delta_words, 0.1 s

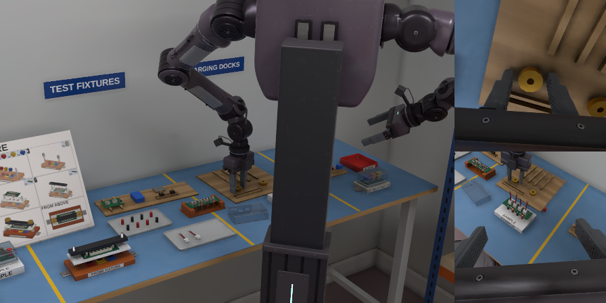R 450 642 1752, -76 52 39, 32 -22 92, 110. L 57 901 1878, 0 100 0, 66 0 75, 42. Base. Camera 922, 1 38 93, 100 -2 0

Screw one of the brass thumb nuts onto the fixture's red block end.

R right 0 L right 1 away 1 tipaway 0 close 23 B500500500
